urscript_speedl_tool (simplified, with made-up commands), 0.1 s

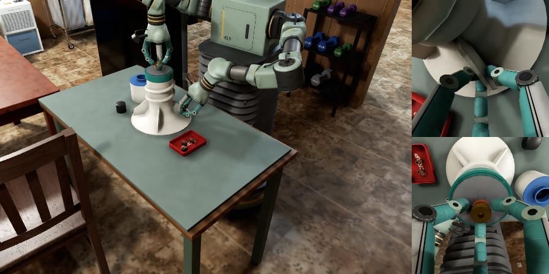R -158 537 1159, 0 100 0, -22 0 98, 36, tips 0 -27 146, 23 13 146, -22 13 146. L -68 747 1149, -58 81 1, 2 0 100, 1, tips 0 15 145, 4 -1 146, -6 -2 146. Base. Camera 1550, 2 61 80, 100 -3 0

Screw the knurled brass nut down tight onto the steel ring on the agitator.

right: speedl(in_tool([0.000, 0.000, 0.000, 0.00, 0.00, -1.98]), a=5)
right: rq_move(190)
right: set_thumb([0.000, 0.000, 0.000])
right: set_index([0.000, 0.000, 0.000])
right: set_middle([0.000, 0.000, 0.000])
left: speedl(in_tool([0.000, 0.000, 0.000, 0.00, 0.00, 0.00]), a=5)
left: rq_move(215)
left: set_thumb([0.000, 0.000, 0.000])
left: set_index([0.000, 0.000, 0.000])
left: set_middle([0.000, 0.000, 0.000])
set_base([0.000, 0.000, 0.00])
